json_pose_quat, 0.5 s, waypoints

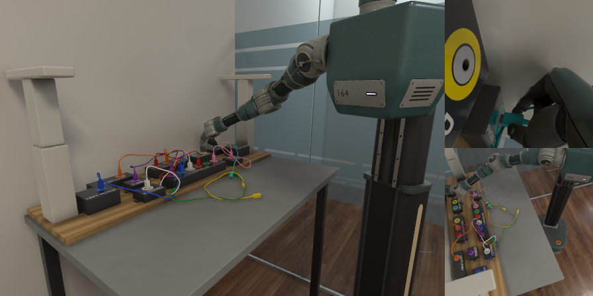R 107 -896 74, -68 -44 -59, 48 -87 10, 2, tips 13 35 124, 15 60 126, 7 45 63, -10 43 56, -22 42 51. Base. Camera 621 471 402, -37 -90 -23, -92 38 -1
{"arm": {"position": [0.107, -0.896, 0.074], "rotation": [0.156, 0.870, 0.198, -0.424], "gripper": 0.002, "thumb": [0.013, 0.035, 0.124], "index": [0.015, 0.060, 0.126], "middle": [0.007, 0.045, 0.063], "ring": [-0.010, 0.043, 0.056], "little": [-0.022, 0.042, 0.051]}, "base": [0.000, 0.000, 0.000]}

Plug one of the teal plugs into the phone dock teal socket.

{"arm": {"position": [0.101, -0.893, 0.062], "rotation": [0.149, 0.872, 0.200, -0.422], "gripper": 0.000, "thumb": [0.020, 0.073, 0.105], "index": [0.024, 0.019, 0.103], "middle": [0.007, 0.044, 0.063], "ring": [-0.011, 0.043, 0.055], "little": [-0.022, 0.041, 0.051]}}
